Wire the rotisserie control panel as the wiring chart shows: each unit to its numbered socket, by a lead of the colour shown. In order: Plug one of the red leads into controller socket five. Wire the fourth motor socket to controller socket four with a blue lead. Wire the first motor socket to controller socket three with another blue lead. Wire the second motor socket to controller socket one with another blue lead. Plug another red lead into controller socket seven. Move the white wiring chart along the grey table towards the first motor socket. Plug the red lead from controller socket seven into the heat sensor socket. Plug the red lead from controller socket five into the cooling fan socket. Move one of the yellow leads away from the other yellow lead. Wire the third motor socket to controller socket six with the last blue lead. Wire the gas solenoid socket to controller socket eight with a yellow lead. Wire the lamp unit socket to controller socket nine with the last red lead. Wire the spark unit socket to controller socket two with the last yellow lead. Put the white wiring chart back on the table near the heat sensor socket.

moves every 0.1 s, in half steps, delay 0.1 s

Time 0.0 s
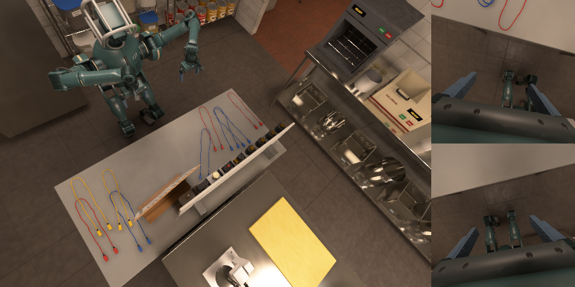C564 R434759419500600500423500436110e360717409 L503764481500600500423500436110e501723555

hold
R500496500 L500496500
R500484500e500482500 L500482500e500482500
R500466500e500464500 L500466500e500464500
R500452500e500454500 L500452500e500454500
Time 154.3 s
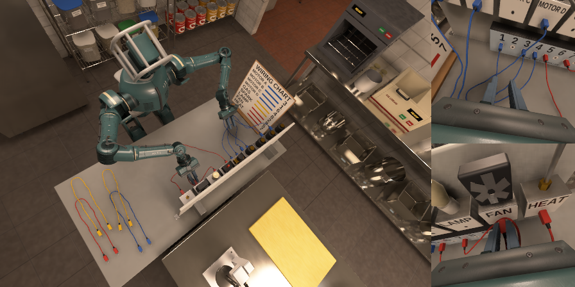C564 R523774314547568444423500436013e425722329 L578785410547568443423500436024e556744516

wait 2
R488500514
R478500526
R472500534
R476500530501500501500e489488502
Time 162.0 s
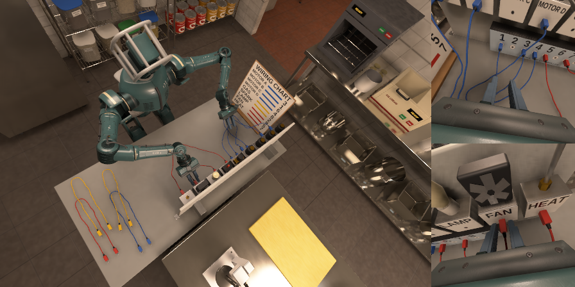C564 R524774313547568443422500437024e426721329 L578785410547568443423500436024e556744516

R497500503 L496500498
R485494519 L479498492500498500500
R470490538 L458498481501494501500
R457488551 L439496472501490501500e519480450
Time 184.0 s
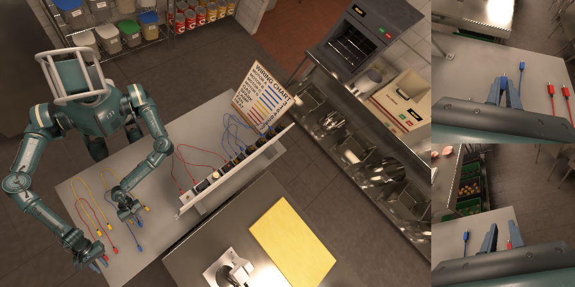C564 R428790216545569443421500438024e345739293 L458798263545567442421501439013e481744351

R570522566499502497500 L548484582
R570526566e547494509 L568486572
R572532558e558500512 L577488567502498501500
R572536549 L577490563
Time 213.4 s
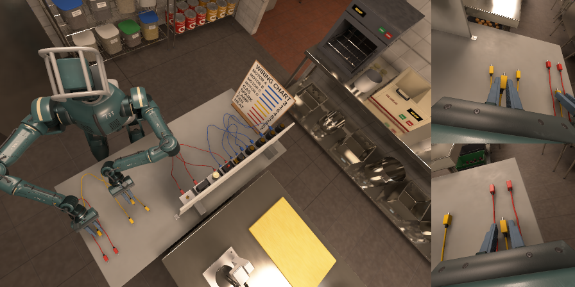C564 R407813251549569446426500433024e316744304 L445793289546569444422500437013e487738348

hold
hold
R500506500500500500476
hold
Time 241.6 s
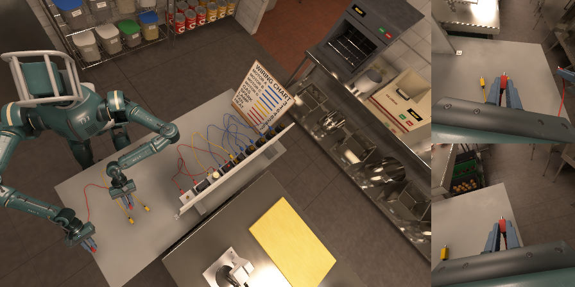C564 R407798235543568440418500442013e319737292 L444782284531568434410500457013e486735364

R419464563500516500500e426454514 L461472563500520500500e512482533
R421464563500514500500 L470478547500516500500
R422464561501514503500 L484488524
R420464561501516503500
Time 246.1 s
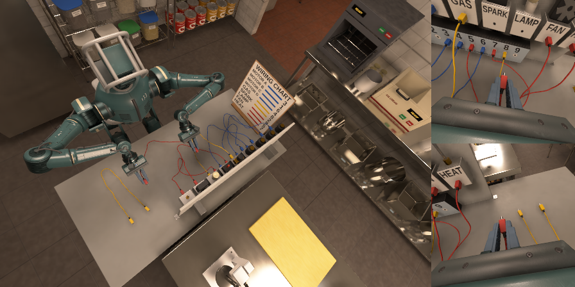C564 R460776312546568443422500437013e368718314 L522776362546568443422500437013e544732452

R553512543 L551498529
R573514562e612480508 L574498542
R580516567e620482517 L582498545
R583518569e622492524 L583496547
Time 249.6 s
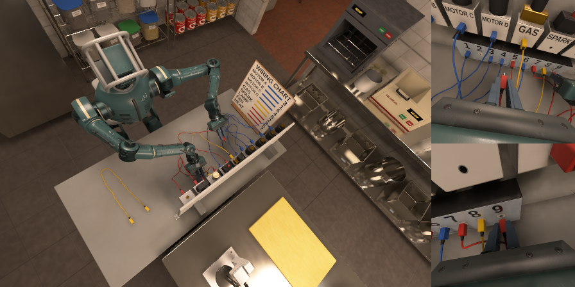C564 R536801326546569444423500437013e441740339 L561775383546568443423500437013e538745489

R514500480
R516500477
R519500474
R515500479
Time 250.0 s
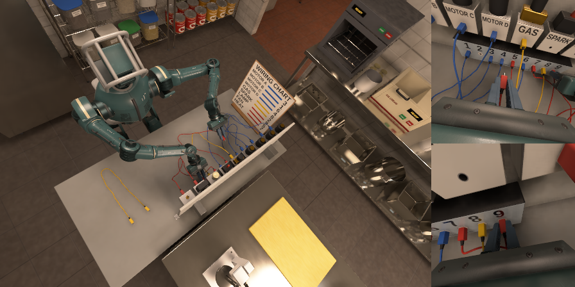C564 R537801325545570444423499437013e442741339 L561774383547568443423500437013e538745489

hold
R514500480497500495500
hold
hold
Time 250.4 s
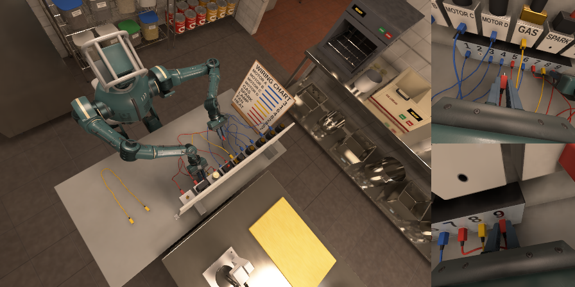C564 R537801325545570444422500437013e443742340 L561774384547568443423500437013e538745489

R505500491
R498500499
R496500502
hold
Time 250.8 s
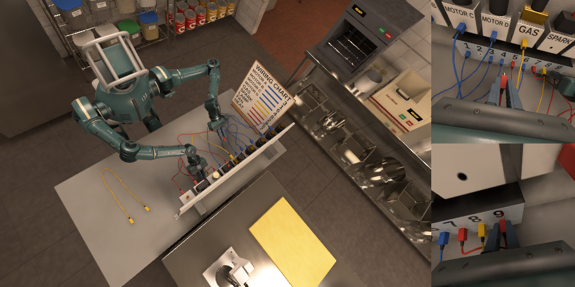C564 R537801325547568444423500436013e442741339 L561775383546568443423500437013e538745489

hold
R497500500502502501511
hold
R499500502500500500500
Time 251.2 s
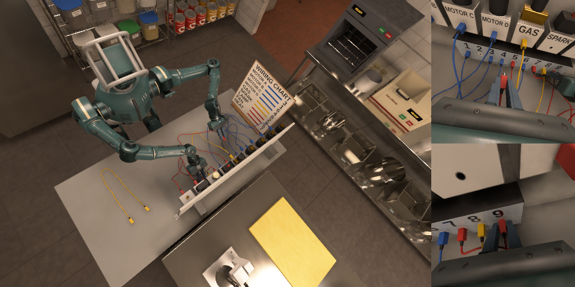C564 R537801325546569444422500437024e442741339 L561775383546568443423500437013e538745489

hold
R497498503e500490503
R482494522
R465492544
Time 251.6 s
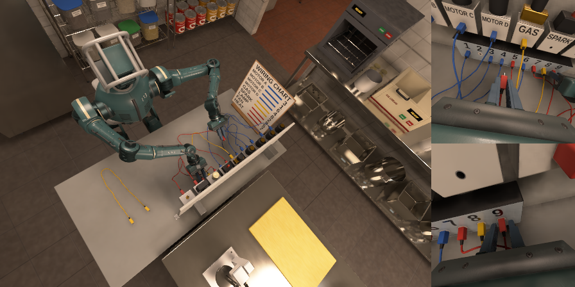C564 R536801325546568443422500437024e442741339 L561775383546568443423500437013e538745489

R454488558
R448482561e485458496
R443468562
R437456559 L500500500
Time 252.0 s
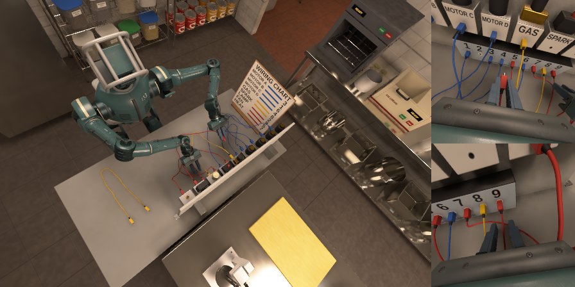C564 R526798337547568443423500437024e439734337 L561775383546568443423500437013e538745489

R432452556
R427452546 L495500496
R417460520e457452480 L475500480
R411470492e443456469 L452498461
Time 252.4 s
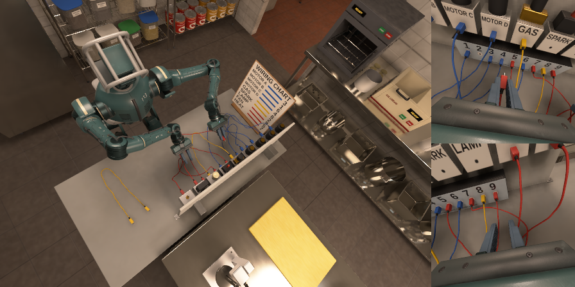C564 R512788348547568444423501436024e433724335 L560775383546568443423500437013e538745489

R411484464e430470456 L433498446
R416494448e422484450 L424500438
R419498437500502503500e417490451 L419500435
R421500436e411494454 L419498435499502502500
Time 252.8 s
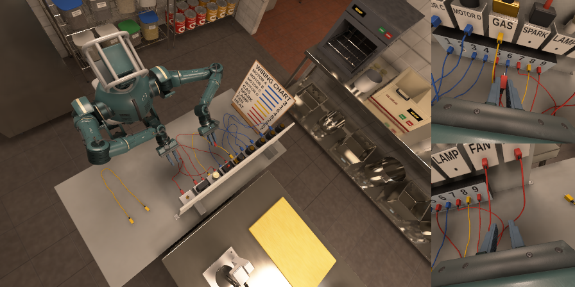C564 R493785340547568444423500437024e419717326 L546775371547568444423500437013e542740476

R421500436e406496460 L418498433
R424500438e405500465 L420500433
R435500447e415504472 L435500424
R450500460e433506482 L455500415
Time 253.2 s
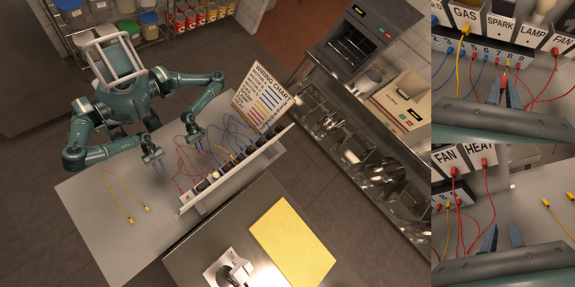C564 R477784327546569443422500437024e399716318 L529775357546568443422500437013e544734455

R472500477e462502493 L493500410
L526500413
L541500427
L535500444e491500470
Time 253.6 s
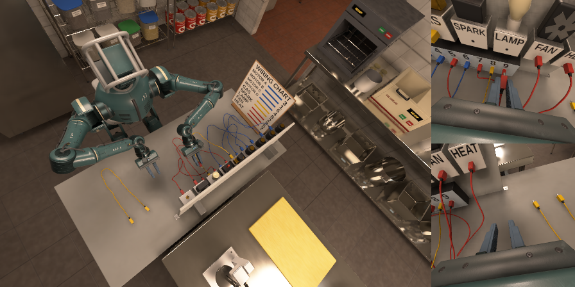C564 R472784323546569443422500437024e389717315 L529775338546569444422500437013e541732436

L522500469
hold
hold
hold
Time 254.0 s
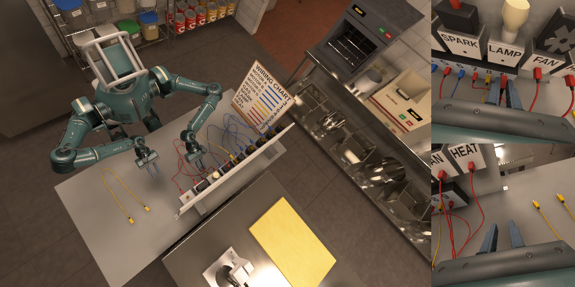C564 R472784323545569443422500437024e390717315 L533775333546568443422500437013e540732432

L500500500
hold
hold
R503500500
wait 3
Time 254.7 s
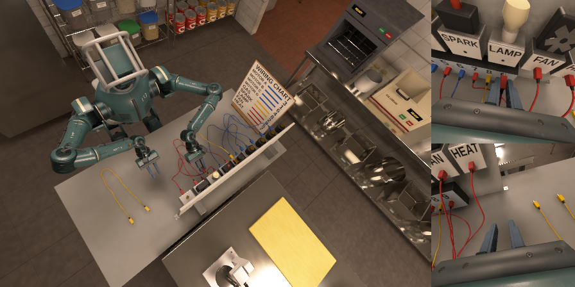C564 R472785323545569443422500437024e390717315 L533775333546568443422500437013e540732432

L511496496
L522492492
L527490489
L523492488
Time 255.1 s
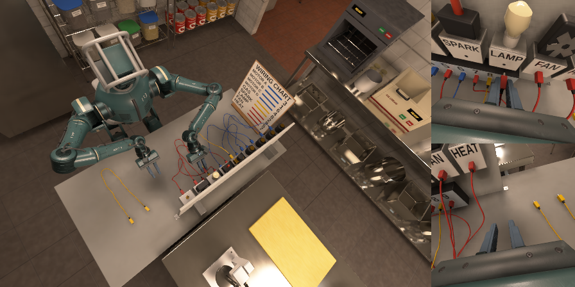C564 R472785323545569443422500437024e390717315 L536774331546568443422500437013e540732432

L517496485
L514498483
L514500483
L517500483
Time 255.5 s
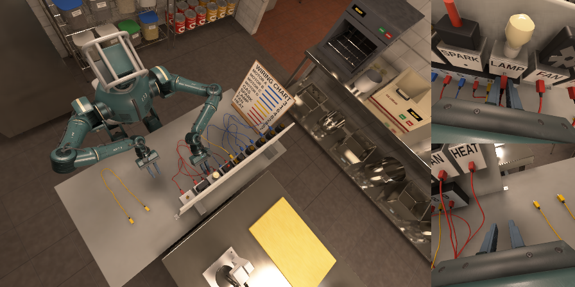C564 R472784323545569443422500437024e390717315 L539773328546568443422500437013e539732431

L519500479
L522500476
L517500483
hold
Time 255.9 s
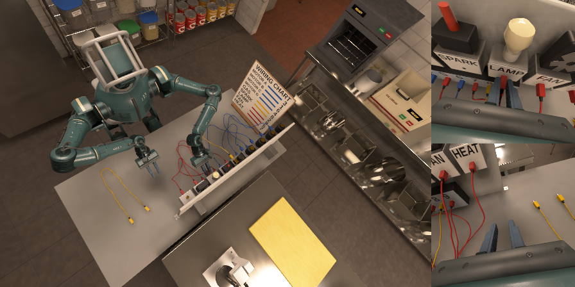C564 R472784323546568443422500437024e390717315 L540773327545570444422500437013e539733429

hold
L508500493
L502502501
L499500504
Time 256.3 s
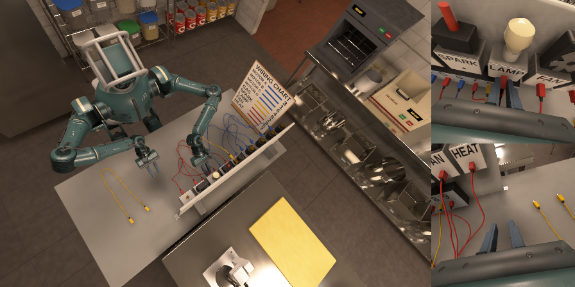C564 R472785323545569443422500437024e390717315 L540773327545569443422500437013e539733429

hold
L499500502
hold
L499500502503500500511
hold
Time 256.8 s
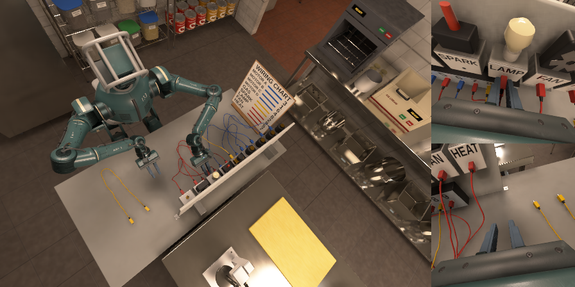C564 R472785323545569443422500437024e390717315 L540773327546568443422500437013e539733430

L500500503500500500500
hold
R497500497 L497500503
R484500487 L482494519e501490511
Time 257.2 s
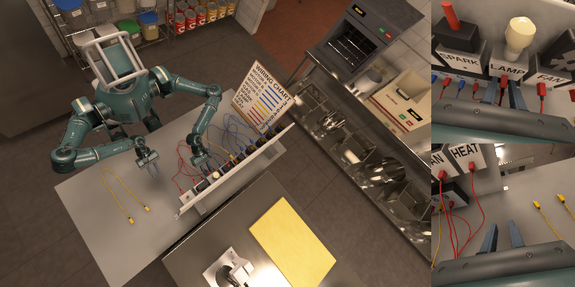C564 R472785323545569443422500437024e390717315 L540773328546568443422500437024e539733430

R470498473 L466488539e502482523
R459496462498500499500 L455488556e506484533
R453496457 L454494563e508490538
R459498462 L459514570e510500542
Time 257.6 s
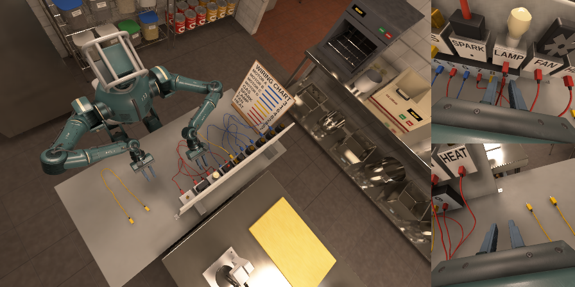C564 R465784317546568443422500437024e381718314 L533771337546568443422500437024e540730435

R470498471 L464534576e514512547
R484500485500500500500 L469546580e514518547
L470548579e510520542
L474542567e506518533
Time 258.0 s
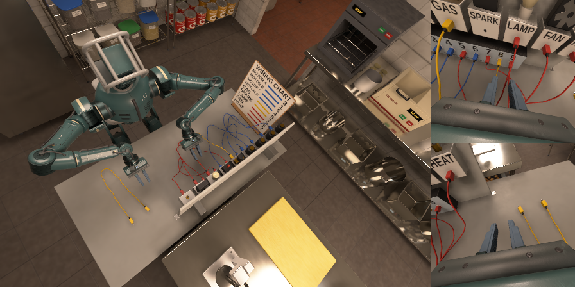C564 R460784312546568443422500437024e370720313 L525778353546568443422500437024e543732444

L483532550
L490518528
hold
hold
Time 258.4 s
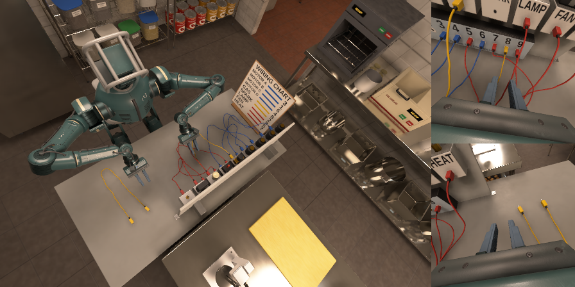C564 R460784312546568443422500437024e370720313 L522784362546568443422500437024e544735451

hold
B500497496
B500491487
B500483474
B500476463
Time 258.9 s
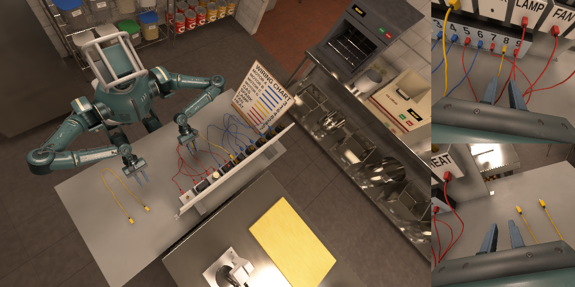C564 R457784310545568442421500438024e368720313 L520784360545569443421500438024e543735448

B501473458
B501474459
B500479467
B500487479
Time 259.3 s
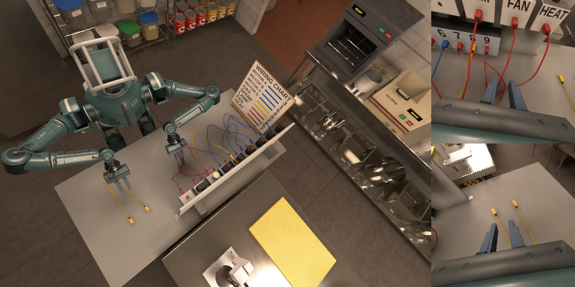C564 R434784299538568438415500448024e346720313 L503784341538569438415500448024e536735426

hold
hold
L502502501500500500500
hold
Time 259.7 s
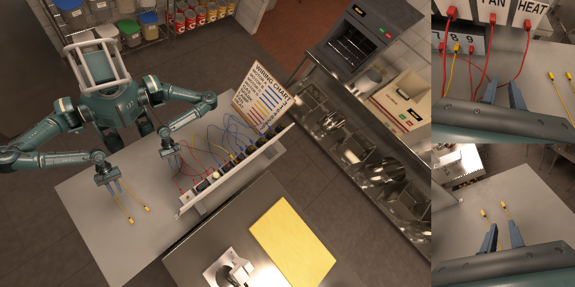C564 R427784297536568436413500451024e339720313 L497784336536569437413500451024e534735419

L498500499
hold
hold
R492502470500496500500 L469506501500498500500
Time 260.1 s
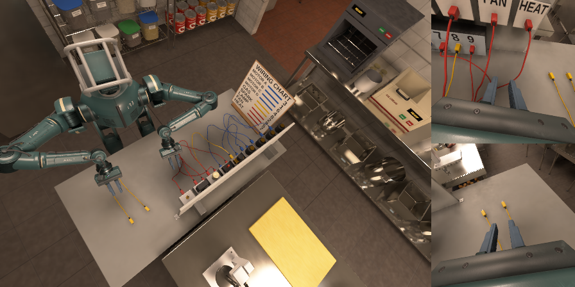C564 R427784297536568436413500451024e340720313 L497784336536569437413500451024e534735419

R484506438500492500500 L438510495500496500500
R476510416500490500500 L420510471500490500500
R474510407500488500500e441548506 L422508447500482500500e435488374
R473510402500486500500 L421506437500480500500e420492373
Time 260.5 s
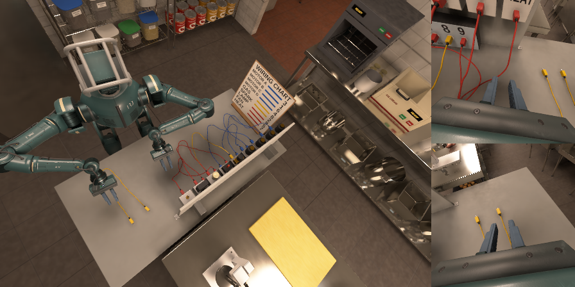C564 R424785283539568438416500446024e332724314 L484785332539569439416500446024e529734406

R472510399500486500500e459546507 L420504434500480500500e413498385
R473508400498486499500 L419504436499480502500e407502400
R473510405498488499500 L419506436499480502500e400504412
R477508418498490499500 L421506437500480500500
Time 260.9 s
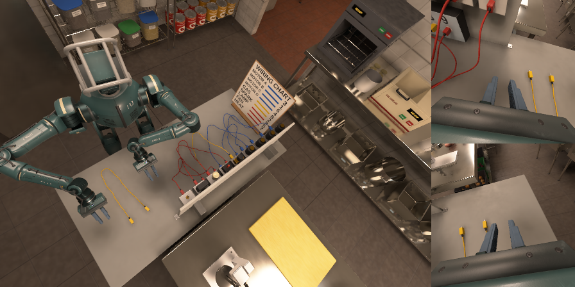C564 R418788262545568443422500438024e323734315 L468786318548569446425500434024e511734381

R482506437500492500500 L424506435498480499500
R492502466 L435516427498482499500
R497500489 L455530422500484500500
L490546421
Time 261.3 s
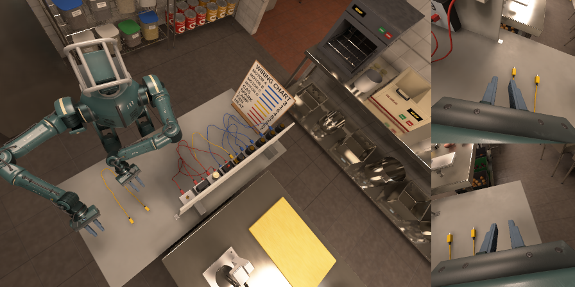C564 R415789251548568445425500434024e323735315 L453789304556568453436501423024e489737367

L517556425
L531554437e484534491
L529544452e490524494
L519524474
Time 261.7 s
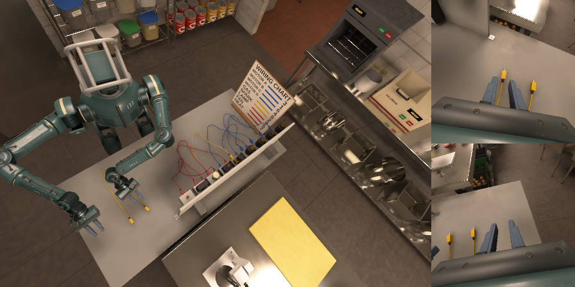C564 R415789251548568445425500434024e323735315 L456801288557569455438501421024e478747362

L510508490
hold
hold
hold
hold
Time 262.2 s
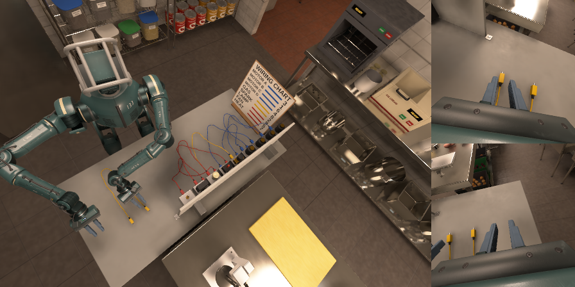C564 R415789251548568445425500434024e323735315 L457802287557568454437500422024e479747362

R502500501 L502500501
hold
hold
hold
L515518490500498500500
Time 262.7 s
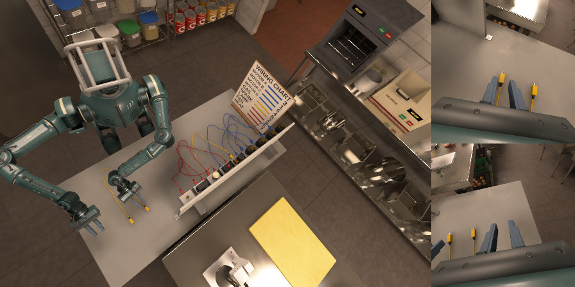C564 R415789251548568445425500434024e323735315 L457802287557568454437500422024e479747362

L528536479
L525542480
L514534487498500499500
L507530495
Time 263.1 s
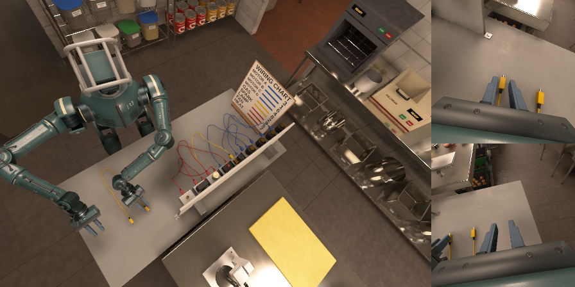C564 R415789251548568445425500434024e323735315 L462809283558568455438500421024e479753362

L504528497
L503518499
L500506500
hold
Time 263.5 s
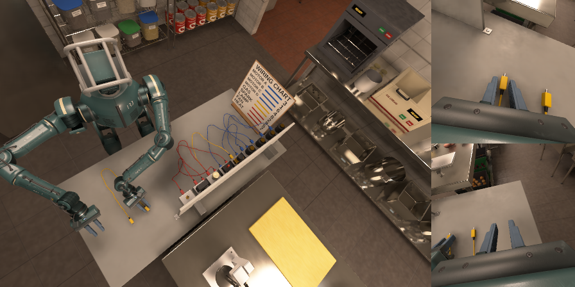C564 R415789251548568445425500434024e323735315 L462813283558568455438500421024e478755362

L500500500500500500476
hold
hold
hold
hold
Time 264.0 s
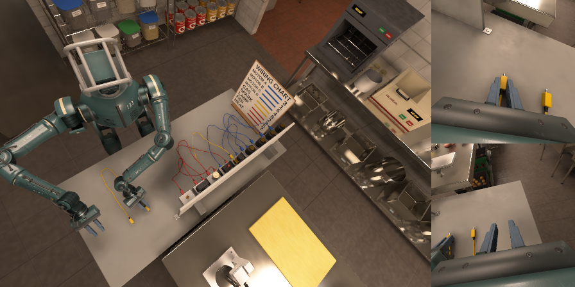C564 R415789251548568445425500434024e323735315 L462813283558568454438500421013e478755362

hold
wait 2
L494476503
Re500502500 L489452508e503466499
L485440514e503460499
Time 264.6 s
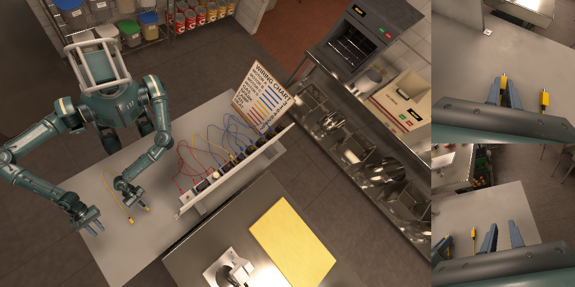C564 R415789251548568445425500434024e323735315 L461810283558568454438500422013e479754362

R500500500 L482440524e508462502
L473438540e514458508
R504502505 L469438556e514456508
R520510521500498500500 L469440567e517462510
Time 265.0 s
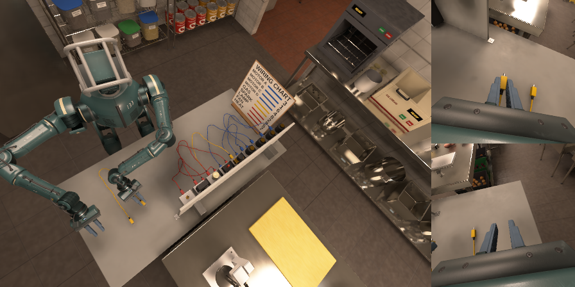C564 R415789252548568445425500434024e323735315 L456796292557568454438500422013e481743363

R539518540500496500500 L480442572e524460514
R554528558500496500500 L505456576502504501500e545462523
R562532565500496500500 L532470578502508501500
R568538563500496500500 L556484573502510501500
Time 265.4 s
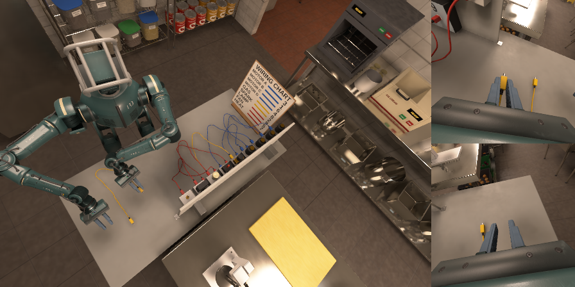C564 R426794262549568446426500432024e329736312 L456786308556568452435500424013e491735368

R568544554500496500500 L566494562502510501500
R561542534e558512478 L561500550500508500500
R549534519 L547502538500506500500
R528520507 L527502522
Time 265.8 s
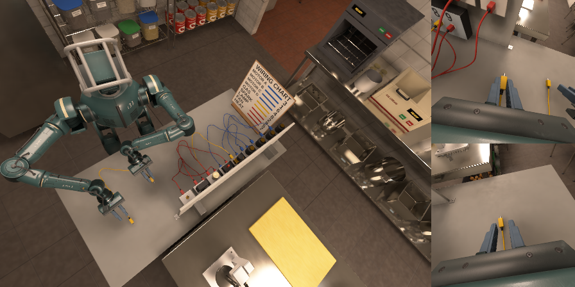C564 R438802270550568447428500431024e338738308 L467785318552568449431499428013e504734376

R508508502
hold
hold
hold
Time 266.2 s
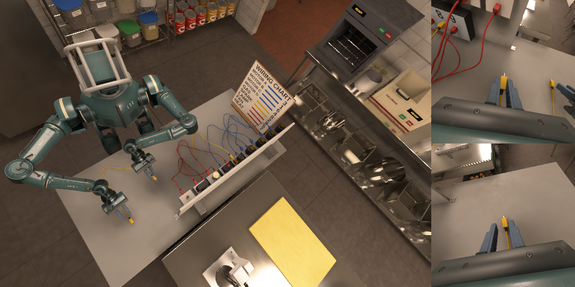C564 R440804271550568447427500431024e342739307 L469785320552568449430500428013e508734379

R511520488
R520538477500502500500
R519542479
R510534487
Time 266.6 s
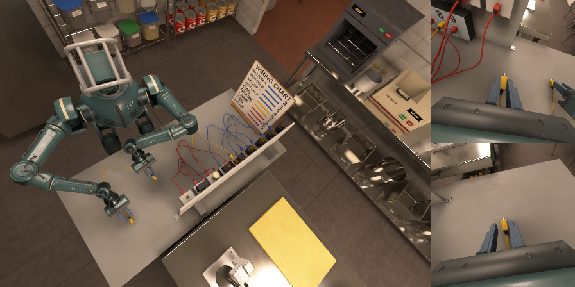C564 R442809268550568447427500432024e345742306 L469785320552568449430500428013e508734379

R506530494
R503526495
R501516498
R500506500
